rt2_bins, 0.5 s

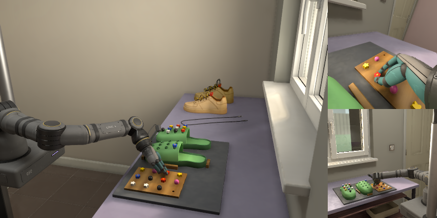R 660 115 34, 56 18 -81, 31 -95 0, 4, tips 13 26 104, 14 50 106, 6 37 58. Base. Camera 919 -798 617, -26 91 -33, 96 27 -1

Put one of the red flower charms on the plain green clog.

0 129 146 187 128 128 146 255 128 128 128 128 128 128 128 128 126 128 128 128
